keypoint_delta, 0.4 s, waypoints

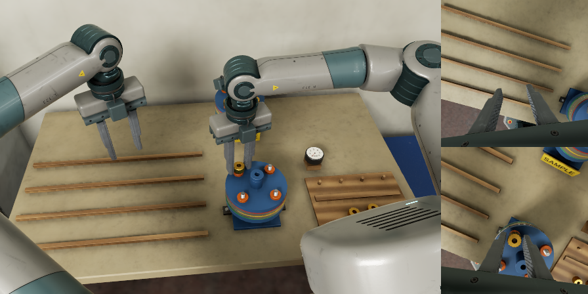R 39 702 602, 0 100 0, 93 0 38, 35. L -223 626 590, 0 100 0, 86 0 51, 50. Camera 1688, -1 73 69, 100 1 0

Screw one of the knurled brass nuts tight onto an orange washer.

R500500500537501467465501532 L500500500504500502496500497
